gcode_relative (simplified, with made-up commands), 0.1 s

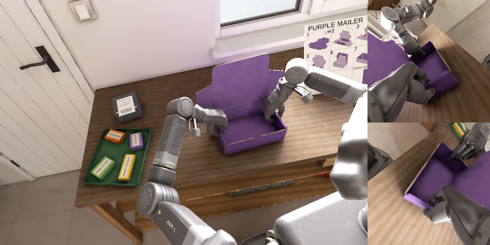R 507 -187 45, -4 -30 -95, 15 94 -31, 0, tips 16 39 124, 16 57 123, 7 45 63, -10 43 56, -22 42 51. L 532 48 60, -1 -16 -99, 10 98 -16, 0, tips 17 -34 122, 17 -52 125, 7 -46 62, -10 -43 56, -22 -42 51. Base. Camera 37 274 770, 65 -12 -75, -33 -93 -14

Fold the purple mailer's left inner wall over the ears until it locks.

T2 G91 G1 X-0.8 Y0.4 Z-0.3 A-2.8 B0.5 C-0.1 S0.0
T2 M100 (thumb) 0.0 1.8 0.9
T2 M100 (index) -0.2 -1.3 1.1
